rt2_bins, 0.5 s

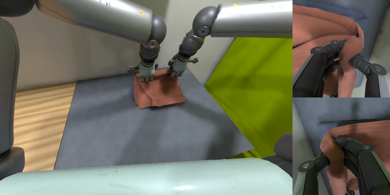R 606 -182 128, 35 7 -94, -92 -15 -35, 3, tips 0 -16 144, 23 -3 144, 0 5 148, -23 -1 145. L 574 -14 126, 34 7 -94, 93 16 34, 4, tips 0 18 143, 23 6 144, 0 -4 147, -23 1 144. Base. Head -3 52. Camera 135 2 513, 61 -4 -79, -5 -100 1

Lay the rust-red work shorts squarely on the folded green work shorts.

0 153 132 107 124 147 127 254 128 128 128 128 128 128 128 128 128 128 128 128 153 132 107 124 148 128 255 128 128 128 128 128 128 128 128 128 128 129 128 128 128 128 128 128
